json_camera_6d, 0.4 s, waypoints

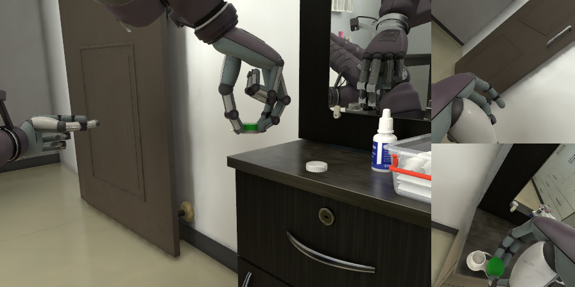R 54 -31 621, 4 97 25, 94 -12 32, 22, tips 15 24 139, 23 62 141, 6 58 140, -9 37 57, -23 35 52. L -272 -47 831, 83 -15 54, 55 16 -82, 47, tips 15 2 139, 15 -85 141, 7 -35 80, -9 -32 70, -22 -32 62. Camera 789, -4 -98 -21
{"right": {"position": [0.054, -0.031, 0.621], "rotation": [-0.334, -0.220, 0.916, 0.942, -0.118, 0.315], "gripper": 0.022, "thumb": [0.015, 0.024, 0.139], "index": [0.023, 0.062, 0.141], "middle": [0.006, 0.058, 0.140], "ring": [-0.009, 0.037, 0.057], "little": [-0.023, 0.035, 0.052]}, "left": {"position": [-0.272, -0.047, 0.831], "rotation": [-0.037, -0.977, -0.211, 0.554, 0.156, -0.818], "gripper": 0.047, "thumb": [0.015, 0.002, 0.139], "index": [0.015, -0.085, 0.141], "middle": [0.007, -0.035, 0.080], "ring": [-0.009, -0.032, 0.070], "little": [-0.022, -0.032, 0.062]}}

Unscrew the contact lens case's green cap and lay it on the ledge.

{"right": {"position": [0.085, 0.000, 0.645], "rotation": [-0.325, -0.216, 0.921, 0.945, -0.121, 0.305], "gripper": 0.007, "thumb": [0.017, 0.039, 0.135], "index": [0.022, 0.050, 0.137], "middle": [0.006, 0.056, 0.138], "ring": [-0.009, 0.037, 0.057], "little": [-0.023, 0.035, 0.052]}, "left": {"position": [-0.272, -0.047, 0.831], "rotation": [-0.038, -0.977, -0.212, 0.554, 0.156, -0.818], "gripper": 0.047, "thumb": [0.015, 0.002, 0.139], "index": [0.015, -0.085, 0.141], "middle": [0.007, -0.035, 0.080], "ring": [-0.009, -0.032, 0.070], "little": [-0.022, -0.032, 0.062]}}
